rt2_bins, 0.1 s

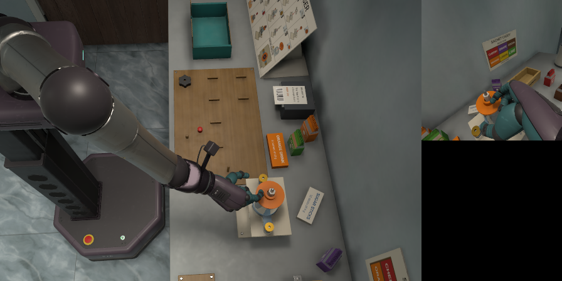R 580 -234 249, 63 42 -65, 56 -83 1, 27, tips 15 18 124, 15 76 125, 6 44 74, -10 40 66, -22 39 60. Base. Camera 437 -541 1163, 4 43 -90, 100 -6 1

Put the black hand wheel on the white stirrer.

0 119 144 125 127 129 138 167 128 126 128 128 130 128 128 128 128 128 128 128 128 128 128 128 128 128
